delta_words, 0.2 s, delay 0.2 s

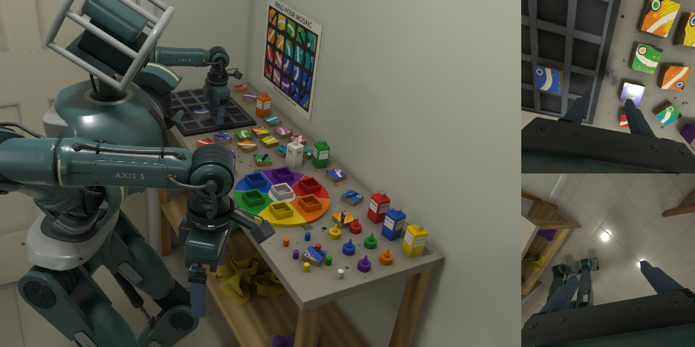R -39 623 662, 0 100 0, -17 0 -99, 110. L -90 852 1711, -1 100 1, 45 1 -89, 60. Base. Camera 923, 4 53 85, 100 -7 0

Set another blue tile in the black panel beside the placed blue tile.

R right 0 L right 25 down 12 near 47 ccw 1 B500500500
